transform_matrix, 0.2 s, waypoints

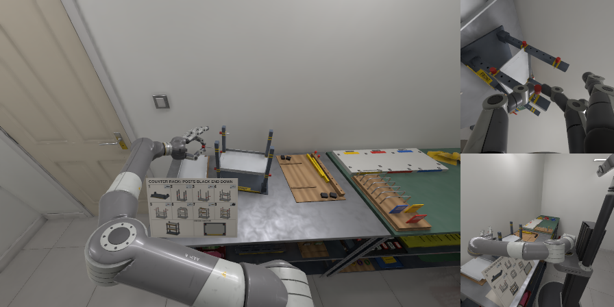R 707 136 302, 41 -83 -38, 46 -17 87, 9, tips 0 -16 176, 30 95 177, 0 16 178, -30 100 175. Base. Camera 23 138 806, 75 -17 -64, -22 -97 0
matrix: 0.787 0.465 0.406 0.707 0.528 -0.168 -0.832 0.136 -0.319 0.869 -0.377 0.302; gripper: 0.009; thumb: 0.000 -0.016 0.176; index: 0.030 0.095 0.177; middle: 0.000 0.016 0.178; ring: -0.030 0.100 0.175
base: 0.000 0.000 0.000

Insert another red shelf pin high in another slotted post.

matrix: 0.788 0.466 0.402 0.707 0.526 -0.171 -0.833 0.135 -0.320 0.868 -0.380 0.302; gripper: 0.000; thumb: 0.000 0.005 0.166; middle: 0.000 -0.019 0.159; ring: -0.030 0.099 0.175
